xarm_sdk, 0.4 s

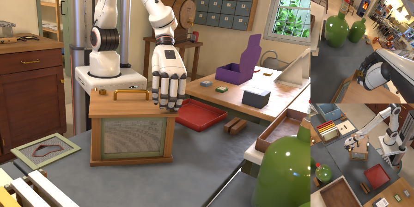R 604 52 951, -1 1 -100, 95 -31 -1, 16, tips 23 51 175, 30 92 178, 6 85 176, -18 84 172, -39 86 155. Base. Camera 1278 -425 1282, -79 48 -38, 49 87 8
arm.set_servo_cartesian([604.3, 52.0, 951.0, -179.2, -0.5, 72.1])
arm.set_gripper_position(103)
arm.move_thumb(23.1, 50.8, 175.0)
arm.move_index(29.8, 92.1, 178.1)
arm.move_middle(5.6, 85.1, 176.4)
arm.move_ring(-17.7, 83.9, 172.3)
arm.move_little(-39.4, 86.1, 154.9)
base.move(0.0, 0.0, 0.0)

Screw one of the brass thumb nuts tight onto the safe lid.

arm.set_servo_cartesian([603.5, 51.1, 947.4, -179.4, 0.7, 34.0])
arm.set_gripper_position(10)
arm.move_thumb(22.9, 64.0, 170.9)
arm.move_index(28.8, 80.0, 174.9)
arm.move_middle(5.6, 83.7, 176.1)
arm.move_ring(-17.7, 84.2, 172.3)
base.move(0.0, -0.1, 0.0)
